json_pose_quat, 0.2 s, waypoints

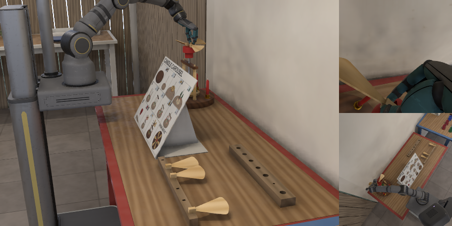R 596 167 286, 7 4 -100, 57 -82 1, 1, tips 13 29 104, 14 47 105, 5 37 52. Base. Camera 44 -1609 594, 22 91 -34, 97 -24 -2
{"arm": {"position": [0.596, 0.167, 0.286], "rotation": [0.006, -0.953, -0.301, -0.039], "gripper": 0.001, "thumb": [0.013, 0.029, 0.104], "index": [0.014, 0.047, 0.105], "middle": [0.005, 0.037, 0.052]}, "base": [0.000, 0.000, 0.000]}

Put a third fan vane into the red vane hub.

{"arm": {"position": [0.595, 0.167, 0.283], "rotation": [0.005, -0.951, -0.307, -0.038], "gripper": 0.000, "thumb": [0.012, 0.029, 0.104], "index": [0.014, 0.047, 0.106], "middle": [0.005, 0.038, 0.053]}, "base": [0.000, 0.001, 0.000]}
